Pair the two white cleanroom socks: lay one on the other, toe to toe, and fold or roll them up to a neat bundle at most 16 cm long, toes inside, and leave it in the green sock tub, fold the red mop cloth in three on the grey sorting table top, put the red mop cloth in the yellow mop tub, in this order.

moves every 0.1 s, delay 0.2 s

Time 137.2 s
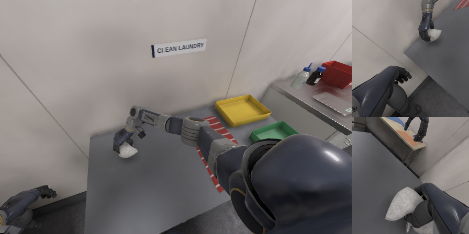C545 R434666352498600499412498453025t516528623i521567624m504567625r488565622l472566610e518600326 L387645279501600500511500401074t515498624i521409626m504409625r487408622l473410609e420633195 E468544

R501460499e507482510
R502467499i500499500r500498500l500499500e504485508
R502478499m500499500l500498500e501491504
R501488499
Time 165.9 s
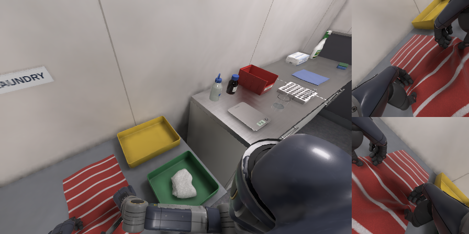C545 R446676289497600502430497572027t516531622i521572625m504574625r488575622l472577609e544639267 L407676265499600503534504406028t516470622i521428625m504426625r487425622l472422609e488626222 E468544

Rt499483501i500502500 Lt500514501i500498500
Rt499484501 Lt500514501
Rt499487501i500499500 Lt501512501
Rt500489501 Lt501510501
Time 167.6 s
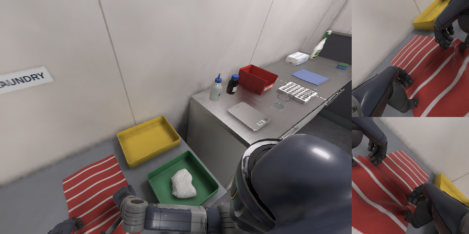C545 R446676289496600504431495572024t516530622i521566624m504570624r488569622l472571610e544639267 L407676265498600504534505406036t514481624i521430625m504430625r487429622l472426610e488626222 E468544

Rt499500501i500496500m500495500r500495500l500495500 L500502501t501491500i500505500m500505500r500505500l500505500
R500502501501500501500t500501501i500496500m500495500 L500502502t501496500m500504500l500505500
R500502501t500502501i500495500m500494500r500495500l500495500 L500502502501500501500t500496500i500505500m500505500r500505500l500506500
R499502501t500503500 Lt500496500m500504500l500505500
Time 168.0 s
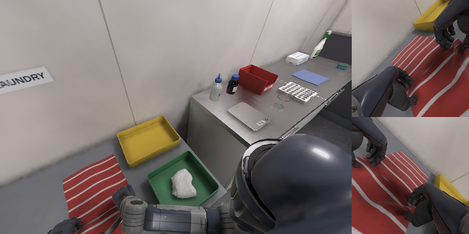C545 R445676290496600505431494572021t515529624i521564625m504566626r488565622l473567610e544639266 L407676266498600506534506406024t515474624i521435625m504435625r487435622l472431610e488626222 E468544

R499502501501500500500t500504500i500495500m500495500r500495500l500495500 L501502501501500500500i500505500m500505500r500505500l500506500
R499502501t500505500 L500502501t501496500
R499502501501500501500i500495500m500494500r500495500l500494500 L500501501501500500500t501496500i500505500m500505500r500506500l500506500
Rt500504500i500495500m500494500r500495500l500494500 L500501501t501496500i500506500m500505500r500506500l501506500
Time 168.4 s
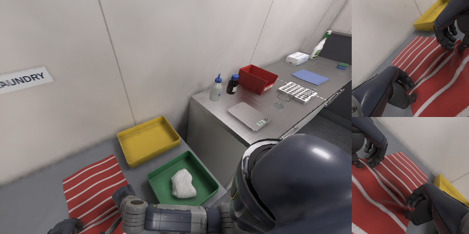C545 R445676290495600505431493572013t515532624i521559626m504560626r488560622l473561610e544639266 L407676266497600507534507406014t514469624i521440626m504441625r487441622l472438610e489626222 E468544

Rt500504500i500494500m500494500r500495500l500494500 L500501501501500500500t500496500i500506500m500505500r500506500l501506500
R500502500t500505500i500493499m500493499r500494500l500494500 Lt500495500i500507499m500506500r500506500l500506499
R500502500t500501500i500492499m500492499r500494500l500495500 Lt500494500i500507499m500506500r500506500l500506499
Rt501505498i500495498m500496498r500495500 Lt500495499i500507498m500506499
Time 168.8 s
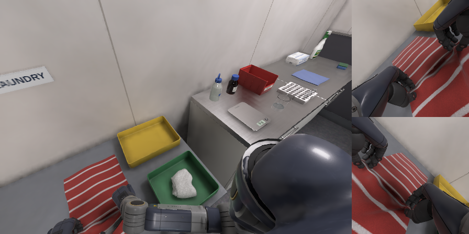C545 R445676290494600506431491572006t515535625i521555626m504555627r488554622l472554610e544639267 L407676267497600508534508406005t515466624i521445626m504446626r487447622l473445610e489626222 E468544

Rt501513496i499491497m501495497 Lt501492498m500503498
Rt502520494i499490496m501494496 Lt501484495i499509497m500505497
Rt502523493i499490496m501493497 Lt502478493i499510496m501506497
Lt502479493
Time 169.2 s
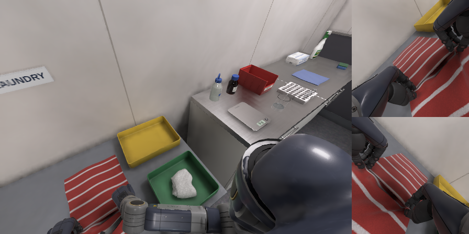C545 R445675290493600506431491572002t514534625i521550625m504551626r488547622l472549610e544639267 L407675267497600508534509406001t515466625i521450625m504450626r487453622l472451609e489626222 E468544

Rm500493497
hold
hold
Ri498492497
hold
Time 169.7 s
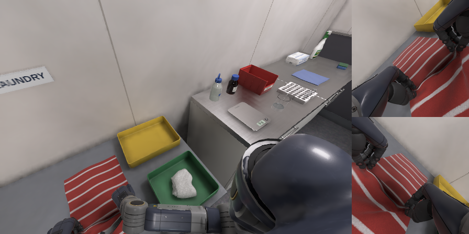C545 R445675290493600506431491572000t513535625i522549625m504552626r488547622l472549610e544639267 L407675267497600508534509406000t515464625i522449626m505450626r487453622l472451609e489626222 E468544

R501502500
R501501501 L500501499
R501499501500500499500i499490496 L499499499499500500500
R501496502499500498500 L498496500498500499500m500506497
R501491503498500498500 L497491500498500499500e495503502
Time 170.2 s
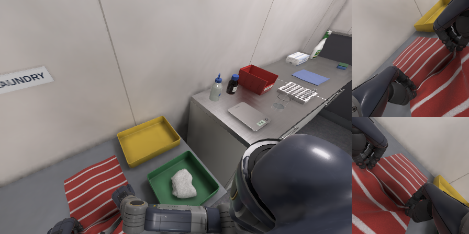C545 R445675290494600506431491572001t513535625i521550625m504552626r488547622l472549610e544639267 L407675267497600508534509406000t515464625i522449626m505450626r487453622l472451609e489626222 E468544

R501486504 L496486500e494503502
R500482504 L496482501499500500500e492504499
R500479505500500499500 L496479502e491506498
R500481505 L496481502e490506498
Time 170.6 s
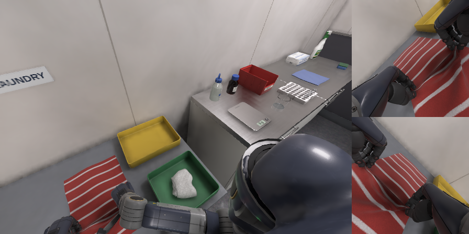C545 R445672291496600504431494572001t513536625i520551626m504552627r488547622l472549610e542639262 L406672267498600506534506406000t515464625i522449626m504450626r487453622l472451609e487627222 E468544

R500487504 L496487501e492505498
R501492503i500489496 L497492500
hold
L499498498
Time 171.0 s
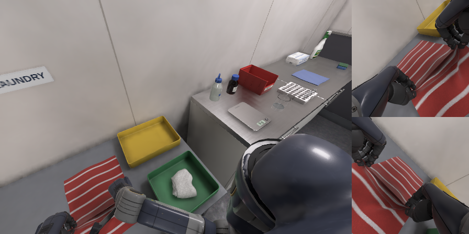C545 R444664293496600504430495572001t513536625i520551626m504552627r488547622l472549610e537639254 L405664269499600505534505406000t515464625i522449626m504450626r487453622l472451609e483629221 E468544

hold
hold
R502500500502499502500
R502501500503497503500
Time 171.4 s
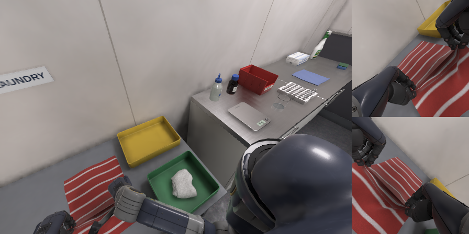C545 R444664293496600504430495572001t514536625i522551626m504552627r488547622l472549610e537639253 L405664269499600505534505406000t515464625i522449626m504450626r487453622l472451609e483629221 E468544

R502500500505494506500 L499500498
R503500500507491508500e531496557
R503500500508490509500
R504501500507490509500
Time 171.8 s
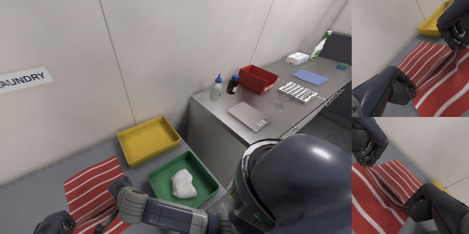C545 R444663294489599509427486566001t514536625i522551626m504552627r488547622l472549610e546639270 L405664269499600505534505406000t515464625i522449626m504450626r487453622l472451609e483629221 E468544

R503501499505492507500
R502501499503495504500
hold
hold
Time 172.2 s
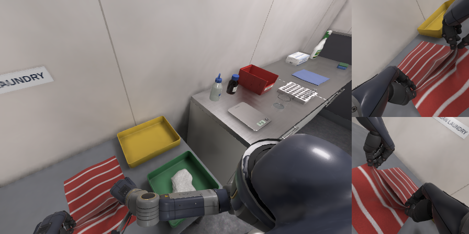C545 R444664293477596516421472555001t514536625i522551626m504552627r488547622l472549610e554634284 L405664269499600505534505406000t515464625i522449626m504450626r487453622l472451609e483629221 E468544

R502500500
hold
hold
Re500496510
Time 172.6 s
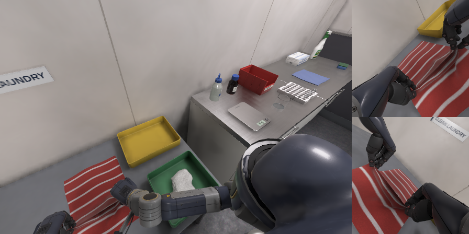C545 R444663293476596516421471554001t514536625i522551626m504552627r488547622l472549610e555634284 L405664269499600505534505406000t515464625i522449626m504450626r487453622l472451609e483629221 E468544

Re499493519
Re497492523
Re496491524
Re495490525
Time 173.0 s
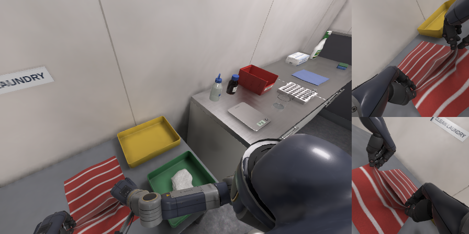C545 R444664293476596516421471554001t514536625i522551626m504552627r488547622l472549610e554632290 L405664269499600505534505406000t515464625i522449626m504450626r487453622l472451609e483629221 E468544

R500499503500501499500 L498498500
R498497505498503497500 L496496502
R494493510496506494500e484508490 L492493506499500500500
R491491515494508491500e473507493 L490491511
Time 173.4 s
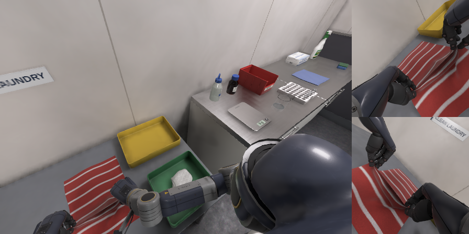C545 R444663294478596515421473556001t514536625i522551626m504552627r488547622l472549610e551631295 L404663270499600505534505406000t515464625i522449626m504450626r487453622l472451609e482630221 E468544

R489490517492510490500e466503500 L487489515499500500500
R488489519492510490500e462499507 L486489516e458518479
R487490520494508492500e466494514 L486490517498500500500e444518466
R487491520496505494500 L486492518
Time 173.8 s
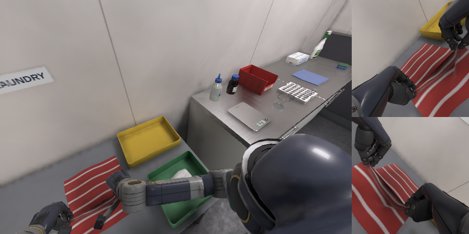C545 R440660300490599508426488567001t514536625i522551626m504552627r488547622l472549610e542633293 L400659276499600504534504406000t515464625i522449626m504450626r487453622l472451609e474634218 E468544

R487492522497503496500 L485495518498500500500e417503456
R484494527497502497500 L482497523498500500500
R480497533498501498500 L478496532499499500500
R478502537498500498500 L475501535498499499500
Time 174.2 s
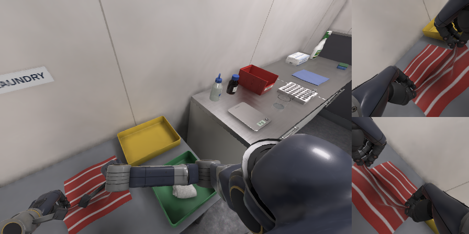C545 R435656309499600501430498572000t514536625i522551626m504552627r488547622l472549610e530629301 L395657284500600500533500406000t515464625i522449626m504450626r487453622l472451609e445639202 E468544

R478508539498500498500 L475507537498500499500
R479513537e482483514 L476512536499500500500
R481517534499500499500 L478516532499499500500
R484519529499501499500 L481519527499499500500
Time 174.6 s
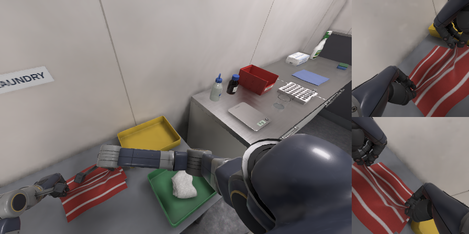C545 R424660326503600497430504572000t514536625i522551626m504552627r488547622l472549610e520620309 L385660301502600496533496406000t515464625i522449626m504450626r487453622l472451609e411630206 E468544

R486521525 L484521523499500500500
R489520520500500500500 L487520518
R493519516500500499500 L489518513500500501500
R496514511 L492514509
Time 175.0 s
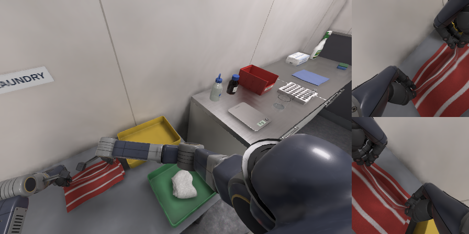C545 R418669336504600495431506572000t514536625i522551626m504552627r488547622l472549610e513616311 L378669312503600494533493406000t515464625i522449626m504450626r487453622l472451609e404625215 E468544

R498509507500500500500 L495510505
R500505505 L498505502e495496504
R501502503 Le495496502
Rt502518494i498492497m501494497r500501500l500501500 L498500499499500500500t501483494i498510496m500504497r500498500l500498501
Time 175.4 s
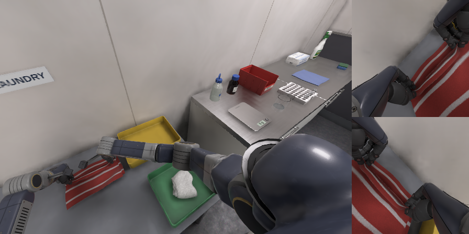C545 R416673339505600495431507572000t514536625i522550626m504552627r488547622l472549610e510615310 L376673315503600494534494406000t515464625i522449626m504450626r487453622l472451609e404624218 E468544

R501500502t502513496i499496498m500496497r500502500l500502500 Lt501488497i498505498m500502498r500497500l500497501
R501500503t501500499i500507500m500507499r500512500l499514501 L498500500t500500499i499493500m500491499r500491500l499491500
R501500503i500504499r500510500l500509500 L498500500t500501500i499493500m500493500l501492500
R501500502t501497499i499506497m501509499r500512500l500511500 L498499501t499505500i499489500m500491499r500487501l501492500
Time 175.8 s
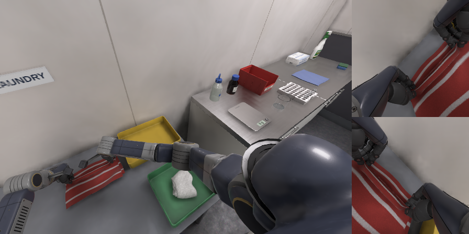C545 R415673340505600495431507572001t514536625i521551626m504552626r488549622l472551610e509615311 L376673316503600493533493406000t515463625i522447626m504448626r487451622l472449610e402623219 E468544

R500499501t500496500i500509499m500505500r500505500l501504499 Lt499505500i500494499m500495500r500495500l501495500
R499499501t500493500i500511501m500507500r500507500l501506499 L501498502t500507500i500494499m500493500r500492499l501493500
R499499502t500497500i500506501m500502500r500503500l500503499 L500499503t500503500i500499499m500498500r500497499l499494500
R498498504t500494500i500506501m500506500r500506500l500507500 L498499504501500501500t500506500i500495500m500494500r500492500l500492500
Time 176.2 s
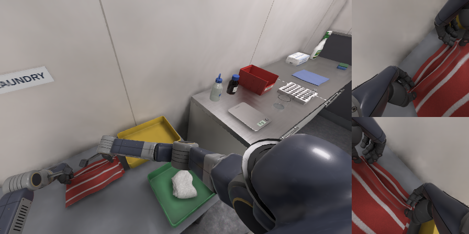C545 R415673341505600495431507572012t515533624i521560624m504561625r488561622l472563610e509614311 L375674316503600493534493406014t515467625i521438626m504439625r487440622l473440609e402622219 E468544

R497499506501500501500t500498500i500501500m500501500r500501500l500502500 L497499506t500502500i500499500m500499500r500497500l499497500
R495499509t500494500i500504500m500505500r500505500l500506500 L495499509501500501500t500506500i500495500m500495500r500494500l500494500
R493499511501500502500t500499500i500501500m500501500r500501500l500501500 L494499511502500501500t500501500i500499500m500499500r500499500l500499500
R494495510502500502500t500494500i500506500m500506500r500506500l500506500 L494496510t500506500i500494500m500494500r500494500l500494500
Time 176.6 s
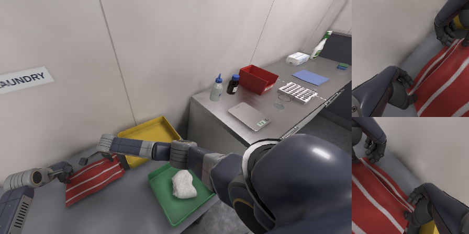C545 R413673344504600496431506572024t515528624i521566625m504566625r488566622l472569609e507612311 L373673319502600494534494406024t515472625i521434625m504434625r487433622l473432609e401621222 E468544

R496491508502500502500t500499500i500501500m500501500r500501500l500501500 L495492508502500500500t500501500i500499500m500499500r500499500l500499500
R498486505502500502500t500493500i500507500m500507500r500507500l500507500 L498485505503500501500t500507500i500493500m500493500r500493500l500493500
R500482502502500502500t500498500i500502500m500502500r500502500l500501500 L500481501503499501500t500502500i500498500m500498500r500498500l500499500
R501483500t500494500i500506500m500506500r500506500l500506500 L501483499502499501500t500506500i500494500m500494500r500494500l500494500
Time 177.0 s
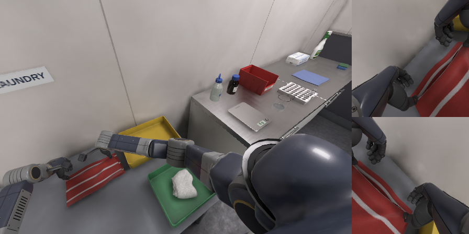C545 R411671348502600498431503572031t515524624i521570625m504570625r488570622l472572609e505611311 L371671323501600497534497406031t515476625i521430625m504430625r487429622l473428609e400619224 E468544

R502488499501500501500 L501488499501500501500i500497500r500497500
R502493499 L501493500
hold
hold
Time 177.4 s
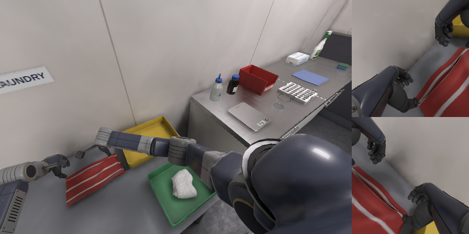C545 R411665348500600500430500572043t515519624i521576625m504576625r488576622l472578609e506610313 L370665323500600500534500406042t515482625i521424625m504424625r487424622l472422610e399619223 E468544

hold
R501499499
hold
L502499500
L503498500
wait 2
